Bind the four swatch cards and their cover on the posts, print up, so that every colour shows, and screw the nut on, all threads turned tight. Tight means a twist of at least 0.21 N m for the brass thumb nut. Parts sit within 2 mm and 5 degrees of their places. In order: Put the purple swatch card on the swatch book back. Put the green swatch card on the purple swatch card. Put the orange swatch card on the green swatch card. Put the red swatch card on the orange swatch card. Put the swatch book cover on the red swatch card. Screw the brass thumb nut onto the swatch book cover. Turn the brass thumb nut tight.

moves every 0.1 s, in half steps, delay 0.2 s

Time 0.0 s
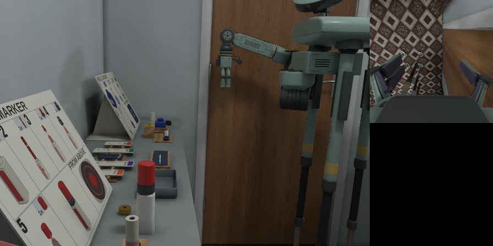C511 R552537677500600500502500600120e637505669

hold
B502502500
B508508500
B517517500
B526525501
B533531501
B538536501
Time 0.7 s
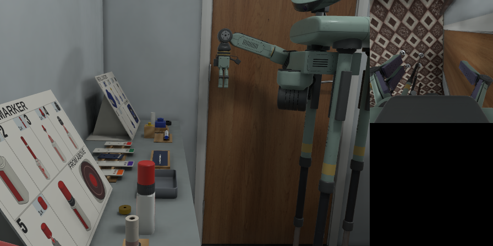C511 R548537673500600500502500600120e634505666

B540539500
B541540500
B540539500
B537535501
B532531501
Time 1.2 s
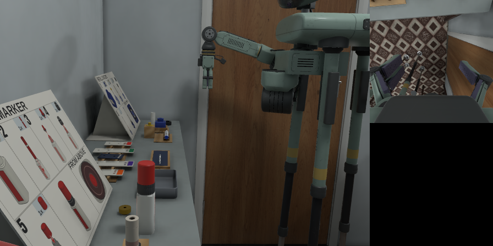C511 R527537654500600500502500600120e615505648

B525525501
B518518500
B509509500
hold
hold
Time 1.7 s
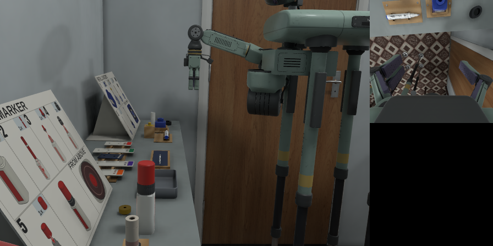C511 R513537640500600500502500600120e599505633

hold
hold
R499500498500500500460
R498502487500500500460
R493504468500500500460
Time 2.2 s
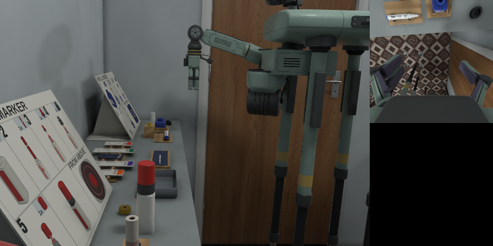C511 R513537640500600500502500600120e598505633

R482508438500498500460
R475512410500498500460e483486500
R469516388500498500464e474478498
R468518374e463476499
R467520370497498499500e444494509
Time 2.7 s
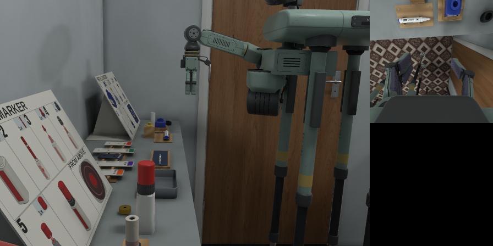C511 R509539626500600501501499600085e596504633

R467518370e427504514
R466518368498498501500
R467518370500498500500e406496504
R467518370e393498500
R465520371497496499500e387496490
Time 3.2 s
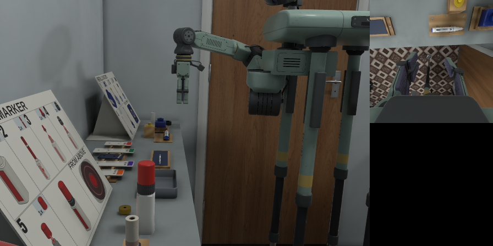C511 R500544592500600501500499600062e581501634

R464520369e372504483
R467522370e370504473
R465526371498498501500e366514463
R466530373e370514451
R465536371498498501500e363530441
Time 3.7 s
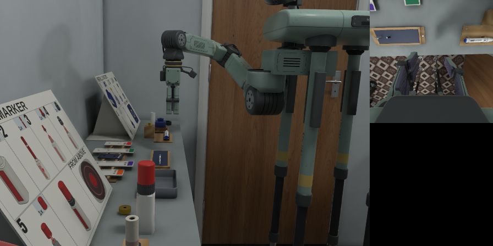C511 R492549559501600501498499600062e550500630

R466540373498498501500e375522430
R468544379
R471544389498498501500e401532422
R475540406e417540431
R480534424
